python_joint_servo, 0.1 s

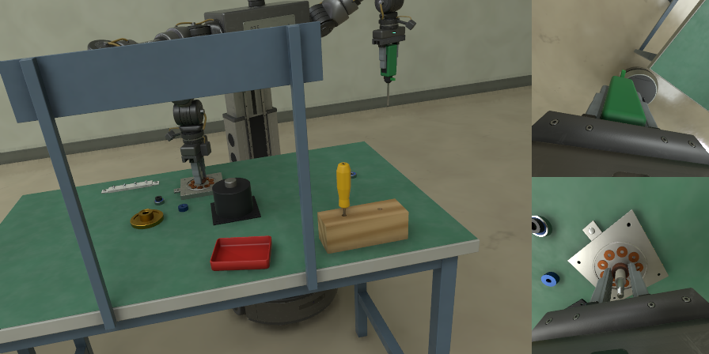R joints 98 69 -120 124 -69 -10 95, 369 -433 35, 0 0 -100, -74 67 0, 29. L joints 135 48 -121 133 -73 24 -9, 397 316 255, 0 0 -100, 0 -100 0, 42. Torso joints 763. Base. Camera 1594 -835 575, -81 42 -41, 49 86 -10
right.servo_j([1.717, 1.198, -2.103, 2.158, -1.206, -0.170, 1.651])
right.gripper.move(0.029)
left.servo_j([2.364, 0.835, -2.117, 2.324, -1.273, 0.422, -0.161])
left.gripper.move(0.042)
torso.move(0.763)
base.move(0.000, 0.000, 0.000)

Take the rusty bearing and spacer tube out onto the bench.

right.servo_j([1.732, 1.198, -2.111, 2.165, -1.211, -0.163, 1.153])
right.gripper.move(0.019)
left.servo_j([2.361, 0.838, -2.118, 2.330, -1.272, 0.416, -0.159])
left.gripper.move(0.030)
torso.move(0.766)
